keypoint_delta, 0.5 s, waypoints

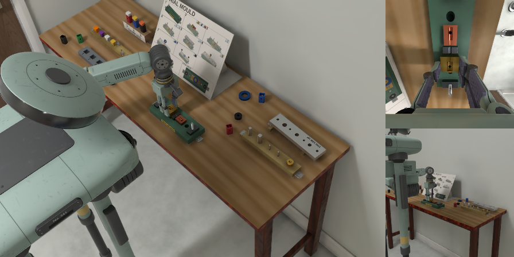R -213 1378 1278, 0 100 0, -75 0 -66, 38. Base. Camera 1437, -7 76 64, 100 9 0

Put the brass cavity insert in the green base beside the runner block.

R499510500472500474529500524 B500500500
